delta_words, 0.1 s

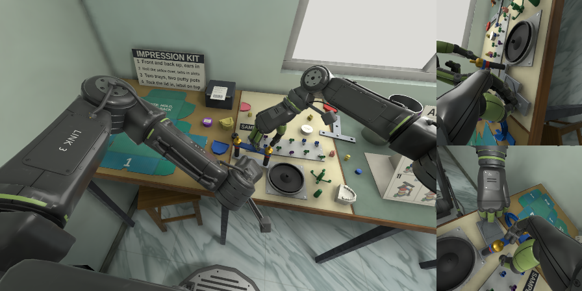R 147 462 387, 0 100 -1, -98 0 -21, 31, tips 15 24 124, 23 72 125, 7 69 125, -9 41 65, -21 39 59. L 69 533 301, -26 90 34, -76 2 -65, 0, tips 12 -40 123, 23 -45 122, 7 -52 124, -10 -41 61, -22 -40 55. Base. Camera 561, 0 77 64, 100 0 0

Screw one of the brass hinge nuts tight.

R up 12 tipaway 0 open 1t500500500i501499500m500500500r500500500l500500500 L left 5 down 12 near 2 tipleft 1t501497499i504491504m500501500r500500500l501500500 B500500500
